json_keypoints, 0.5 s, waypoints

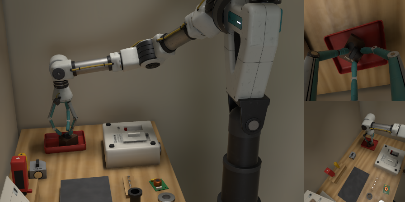R 578 -543 67, -3 -2 -100, 74 -68 -1, 35, tips 0 -22 200, 21 12 200, -22 12 199. Base. Camera 479 1211 888, -14 -92 -37, -99 15 0
{"arm": {"points": [581.5, -540.9, 186.9, 558.3, -524.2, 67.2, 598.7, -561.3, 66.7], "thumb": [0.0, -22.3, 199.5], "index": [20.9, 12.5, 199.6], "middle": [-21.5, 12.2, 199.1]}, "base": [0.0, 0.0, 0.000]}

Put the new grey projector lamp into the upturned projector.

{"arm": {"points": [610.5, -473.9, 216.6, 583.9, -461.6, 97.0, 632.5, -487.6, 96.2], "thumb": [0.0, -22.8, 199.6], "index": [21.3, 12.6, 199.4], "middle": [-21.5, 12.0, 199.1]}, "base": [0.2, -0.1, 0.000]}
